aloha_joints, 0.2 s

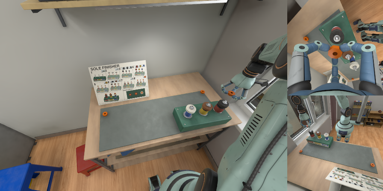R joints 48 25 90 6 60 -168, 354 -385 1048, 1 0 -100, -46 89 0, 30, tips 0 -24 132, 19 11 132, -20 11 132. Torso joints 286. Base. Camera 47 195 1534, 63 -13 -76, -21 -98 0
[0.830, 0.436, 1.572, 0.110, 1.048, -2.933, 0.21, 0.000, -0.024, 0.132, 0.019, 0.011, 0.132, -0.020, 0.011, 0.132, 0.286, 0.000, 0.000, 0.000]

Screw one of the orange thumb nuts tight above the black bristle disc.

[0.838, 0.434, 1.602, 0.115, 1.032, -2.973, 0.10, 0.000, -0.019, 0.129, 0.011, 0.007, 0.128, -0.012, 0.007, 0.127, 0.286, 0.000, 0.000, 0.000]
